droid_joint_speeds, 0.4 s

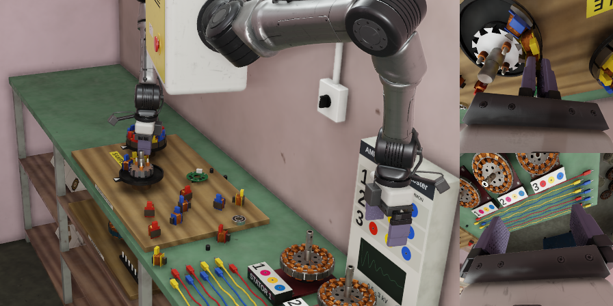R joints -43 121 -12 126 72 -30 56, 301 -446 1135, 0 0 -100, 0 -100 0, 94. L joints -28 79 -70 109 -12 -30 80, -47 474 916, -6 2 -100, 29 96 1, 7. Torso joints 619. Base. Camera -350 -1648 1893, 24 88 -42, 97 -24 4

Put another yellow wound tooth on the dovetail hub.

[0.00, 0.00, 0.00, 0.00, 0.00, 0.00, 0.00, 0.00, 0.02, -0.05, 0.00, -0.07, 0.02, 0.02, -0.03, 1.00, 0.000, 0.000, 0.000, 0.000]
